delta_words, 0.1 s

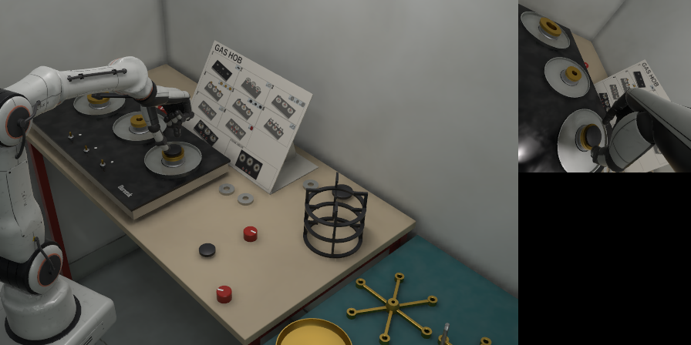R -240 1053 1525, 21 97 -9, 30 2 95, 33, tips 21 29 176, 22 104 178, 9 61 105, -14 57 94, -30 56 84. Base. Camera 1187, 0 61 79, 100 0 0

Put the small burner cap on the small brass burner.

R up 7 away 1 tipaway 0 open 1t500500500i500500500m500500501r500500500l501500500 B500500500
